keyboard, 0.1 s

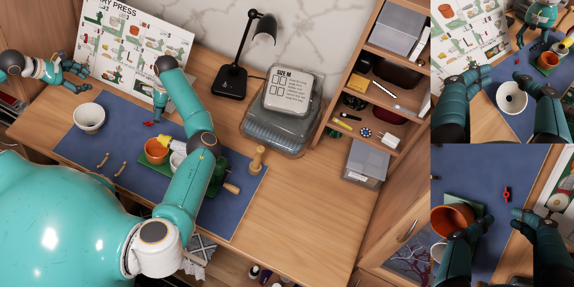R -77 1349 970, -12 99 -1, 9 2 100, 27, tips 0 -22 146, 12 22 146, -12 21 147. L -302 1227 999, 74 61 29, 37 0 -93, 34, tips 0 26 145, 12 -25 147, -12 -25 146. Base. Camera 1442, 7 84 54, 100 -8 0

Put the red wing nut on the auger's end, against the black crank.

R> a10 f4 w2 l2 x1 L> x1
